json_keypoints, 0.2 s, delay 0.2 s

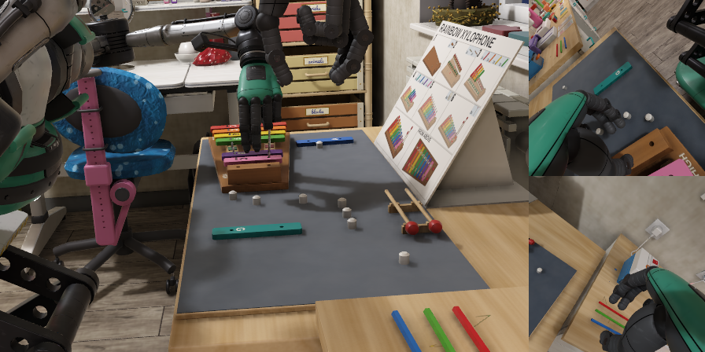R 505 -261 299, 0 0 -100, 100 0 0, 36, tips 15 21 124, 24 73 125, 6 72 125, -10 40 66, -21 39 60. L 449 261 99, -1 -1 -100, 2 100 -1, 35, tips 15 -22 124, 24 -72 125, 6 -72 125, -10 -40 64, -22 -39 57. Camera 434 -939 403, 3 96 -29, 100 -4 -5
{"right": {"points": [504.9, -260.9, 418.7, 476.7, -260.9, 298.8, 532.9, -260.9, 298.7], "thumb": [15.2, 21.2, 124.1], "index": [23.7, 72.6, 125.1], "middle": [6.0, 72.1, 124.9], "ring": [-9.9, 39.9, 66.4], "little": [-21.4, 39.5, 59.6]}, "left": {"points": [450.4, 261.7, 219.3, 449.3, 288.0, 99.1, 448.4, 233.0, 99.6], "thumb": [15.1, -21.9, 123.7], "index": [23.9, -71.7, 125.1], "middle": [6.2, -72.1, 124.8], "ring": [-10.0, -39.7, 63.6], "little": [-21.7, -39.4, 57.3]}}

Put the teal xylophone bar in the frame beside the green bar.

{"right": {"points": [505.1, -261.0, 418.7, 476.9, -260.9, 298.7, 533.1, -260.9, 298.7], "thumb": [15.2, 21.7, 124.3], "index": [23.6, 71.9, 125.2], "middle": [6.0, 71.8, 125.1], "ring": [-10.0, 40.0, 66.0], "little": [-21.0, 39.7, 59.7]}, "left": {"points": [447.3, 150.0, 220.5, 447.4, 176.3, 100.2, 447.0, 120.6, 100.9], "thumb": [15.2, -21.6, 123.7], "index": [23.9, -72.2, 125.1], "middle": [6.0, -72.0, 124.8], "ring": [-10.0, -39.6, 64.9], "little": [-21.2, -39.5, 59.1]}}
